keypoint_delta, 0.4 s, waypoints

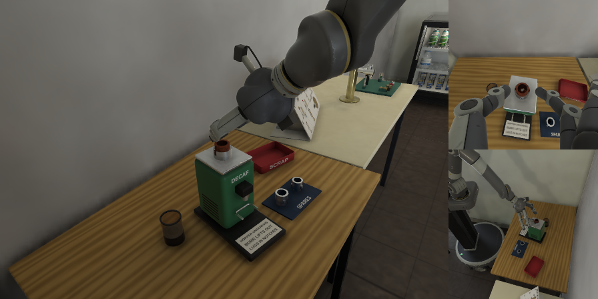R -4 277 555, -53 68 50, 69 0 73, 49, tips 0 -38 176, 30 125 157, 0 35 178, -30 125 157. Camera 544, -3 51 86, 100 6 0

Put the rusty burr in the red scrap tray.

R489533511504500504495500495t500503500i500500500m500498500
